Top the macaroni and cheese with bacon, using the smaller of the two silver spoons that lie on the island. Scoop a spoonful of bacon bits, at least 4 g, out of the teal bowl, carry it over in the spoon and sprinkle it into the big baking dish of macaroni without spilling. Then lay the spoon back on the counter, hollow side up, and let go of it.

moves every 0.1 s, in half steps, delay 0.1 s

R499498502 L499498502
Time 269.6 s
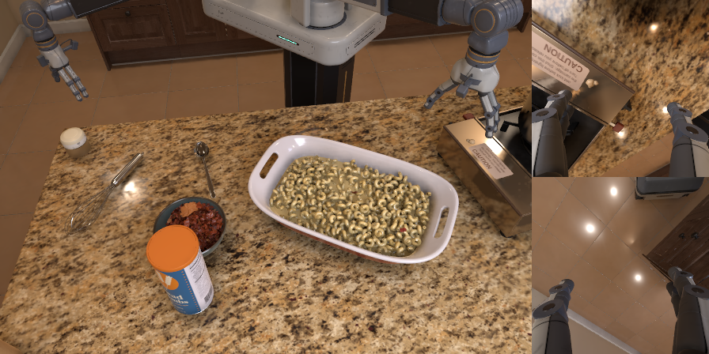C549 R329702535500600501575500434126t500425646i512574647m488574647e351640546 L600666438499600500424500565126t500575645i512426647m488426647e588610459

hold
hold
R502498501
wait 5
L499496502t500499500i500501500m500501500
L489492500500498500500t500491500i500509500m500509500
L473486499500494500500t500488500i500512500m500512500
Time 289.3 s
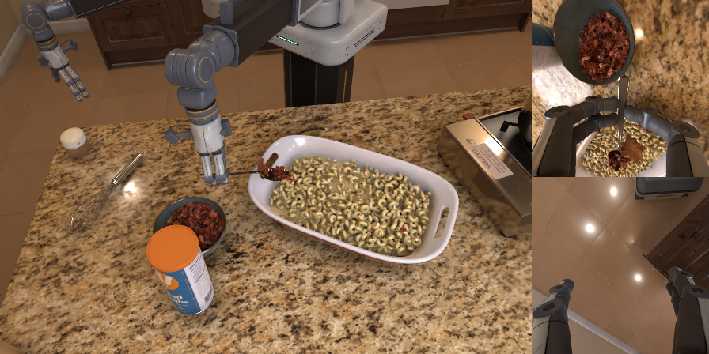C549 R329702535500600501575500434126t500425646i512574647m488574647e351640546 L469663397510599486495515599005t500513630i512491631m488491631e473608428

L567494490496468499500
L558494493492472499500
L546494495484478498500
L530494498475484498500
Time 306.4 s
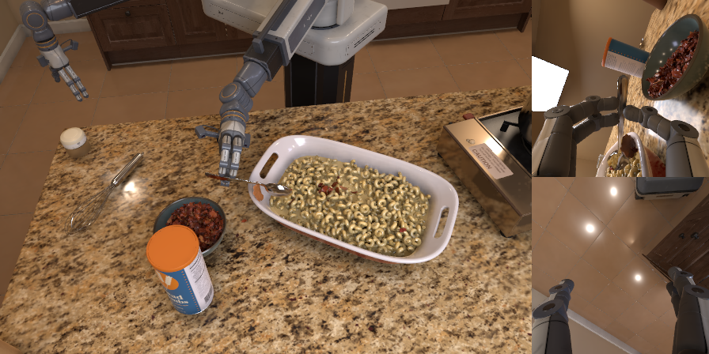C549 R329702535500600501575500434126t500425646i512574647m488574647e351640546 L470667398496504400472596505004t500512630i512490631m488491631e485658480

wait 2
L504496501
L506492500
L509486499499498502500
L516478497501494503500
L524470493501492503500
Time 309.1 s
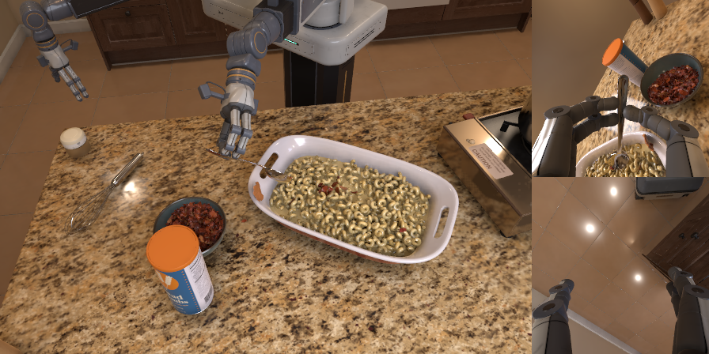C549 R329702535500600501575500434126t500425646i512574647m488574647e351640546 L471647396477550416452569554004t500512630i512490631m488491631e495620470

L480478503533530520500
L482482504531530519500
L482484502529532519500
L482484502529532519500
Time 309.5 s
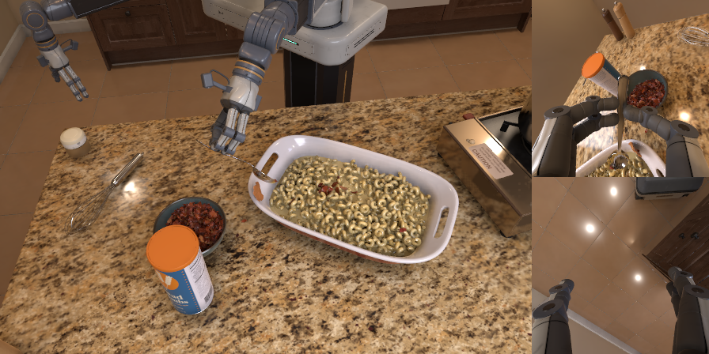C549 R329702535500600501575500434126t500425646i512574647m488574647e351640546 L467644397456561434457550575004t500512630i512490630m488491631e501613461

L482484502529534519500
L484486503528534518500
L487488502525534519500
L487492502523534519500
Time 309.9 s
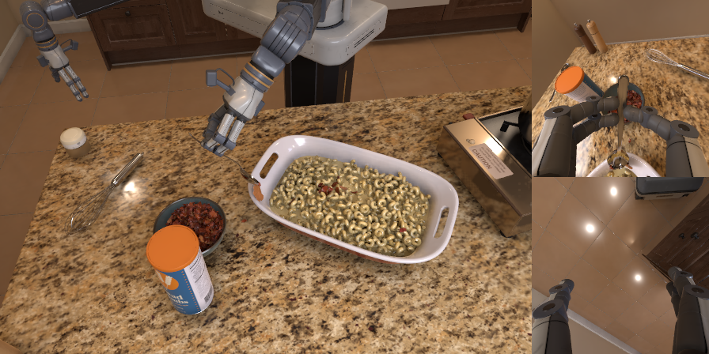C549 R329702535500600501575500434126t500425646i512574647m488574647e351640546 L463641397434564461473528592004t500512630i512490630m488491631e507608447

L491500501518528515500
L499510502512520508500
L507518505507510505500
L514524507
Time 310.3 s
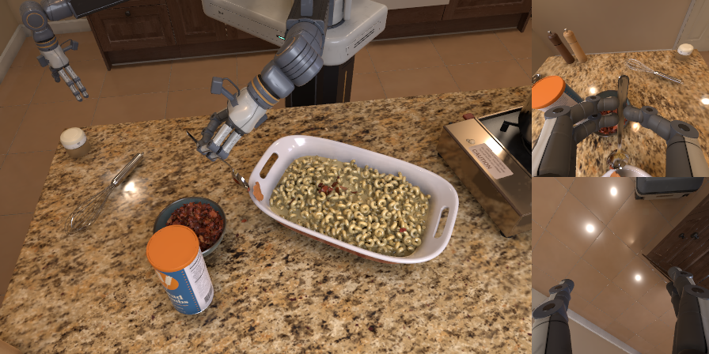C549 R329702535500600501575500434126t500425646i512574647m488574647e351640546 L461642398423561482488515598004t500512630i512490630m488491631e512609434

L521520507
L525514507
L528512505
L528512505
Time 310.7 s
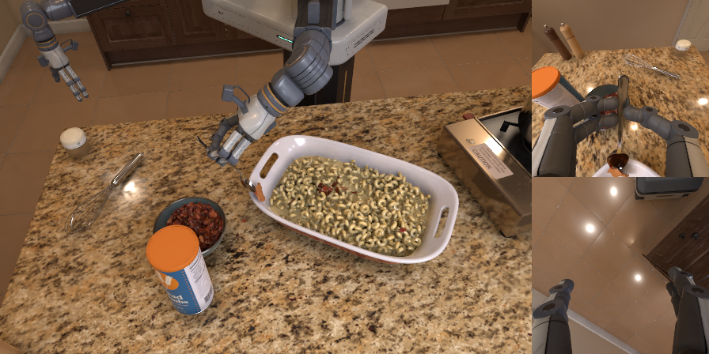C549 R329702535500600501575500434126t500425646i512574647m488574647e351640546 L466647399422560482488514598004t500512630i512490630m488491631e516614435

L528510505
L529508508
L529506508
L529504508
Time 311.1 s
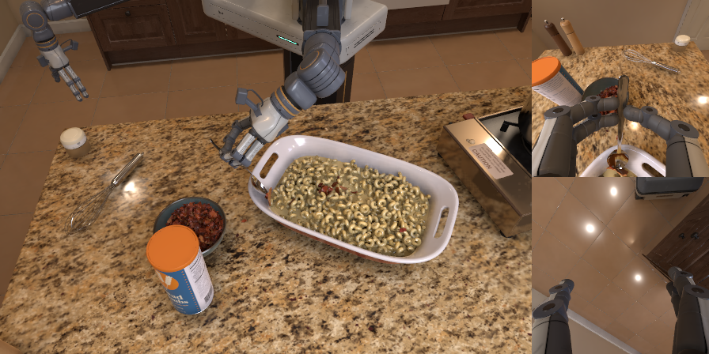C549 R329702535500600501575500434126t500425646i512574647m488574647e351640546 L471649400422560482488514598004t500512630i512490630m488491631e520616435

L530500506
L527498507
L518486504
L506474502
